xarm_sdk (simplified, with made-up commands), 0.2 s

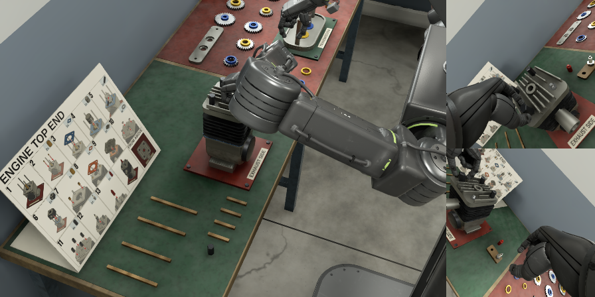R 454 -289 1072, 0 0 -100, 97 26 0, 15, tips 13 20 104, 13 58 105, 5 37 62, -8 34 55, -18 33 50. L 500 -14 1039, 0 2 -100, -99 17 0, 10, tips 13 -23 105, 13 -55 106, 5 -36 63, -8 -34 55, -18 -33 50. Base. Camera 150 930 1954, 26 -63 -73, -92 -38 1
right.set_servo_cartesian([454.3, -289.0, 1072.1, 180.0, -0.1, 105.0])
right.set_gripper_position(153)
right.move_thumb(12.5, 20.3, 104.0)
right.move_index(12.7, 58.3, 105.0)
right.move_middle(5.5, 36.5, 62.5)
right.move_ring(-8.0, 33.7, 55.1)
right.move_little(-18.0, 33.0, 50.0)
left.set_servo_cartesian([499.7, -14.3, 1038.6, -180.0, 1.1, -99.5])
left.set_gripper_position(100)
left.move_thumb(12.5, -23.4, 104.9)
left.move_index(13.2, -54.7, 105.7)
left.move_middle(5.5, -36.2, 62.5)
left.move_ring(-8.5, -34.2, 55.2)
left.move_little(-18.0, -32.5, 50.1)
base.move(0.0, 0.0, 0.0)

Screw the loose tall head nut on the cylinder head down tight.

right.set_servo_cartesian([454.4, -288.8, 1072.1, 180.0, -0.1, 105.0])
right.set_gripper_position(151)
right.move_thumb(11.9, 20.4, 104.0)
right.move_index(12.1, 58.2, 105.1)
right.move_middle(5.4, 36.7, 62.2)
right.move_little(-17.9, 32.9, 50.1)
left.set_servo_cartesian([499.5, -15.1, 1036.9, -179.9, 0.0, -100.0])
left.set_gripper_position(147)
left.move_thumb(12.5, -20.4, 104.9)
left.move_index(12.2, -57.7, 105.7)
left.move_ring(-8.5, -34.3, 54.8)
left.move_little(-17.8, -32.5, 50.1)
base.move(0.2, 0.0, 0.0)
